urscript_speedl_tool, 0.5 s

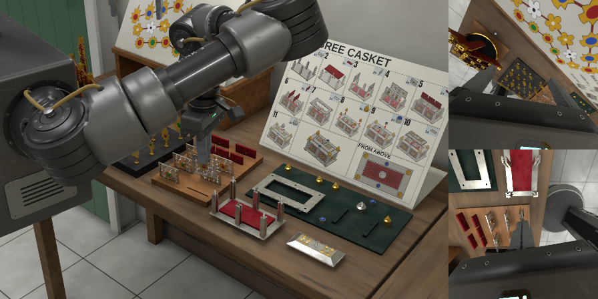R -38 672 1064, 0 100 1, -44 1 -90, 1. L -222 501 1483, 0 100 0, 98 0 -20, 110. Base. Camera 788, 0 52 85, 100 -1 0

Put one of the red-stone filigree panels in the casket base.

speedl(in_tool([0.190, 0.044, -0.024, 0.00, -0.01, -1.51]), a=5) # right
rq_move(255) # right
speedl(in_tool([0.000, 0.000, 0.000, 0.00, 0.00, 0.00]), a=5) # left
rq_move(0) # left
set_base([0.000, 0.000, 0.000])
